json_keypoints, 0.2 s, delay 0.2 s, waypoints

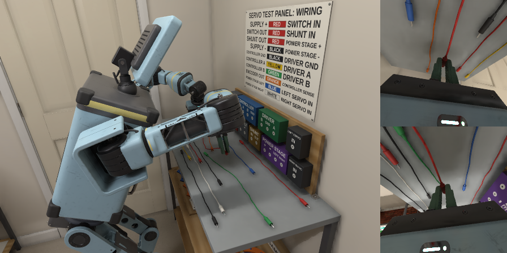R 469 -54 71, 6 -41 -91, 100 9 2, 11. L 458 366 71, 0 42 -91, -100 -5 -2, 11. Base. Camera 135 -879 594, 20 89 -41, 96 -26 -7
{"right": {"points": [462.2, -5.0, 180.1, 453.8, -55.7, 70.6, 484.2, -53.0, 71.2]}, "left": {"points": [458.3, 315.8, 180.1, 442.9, 365.0, 70.7, 473.4, 366.5, 71.3]}, "base": [0.0, 0.0, 0.000]}

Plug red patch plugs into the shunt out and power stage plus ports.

{"right": {"points": [462.6, -42.2, 232.5, 486.2, -75.4, 119.2, 504.6, -68.0, 122.6]}, "left": {"points": [459.8, 244.4, 231.3, 469.2, 290.5, 120.4, 488.4, 285.1, 121.6]}, "base": [-0.1, 0.0, 0.000]}
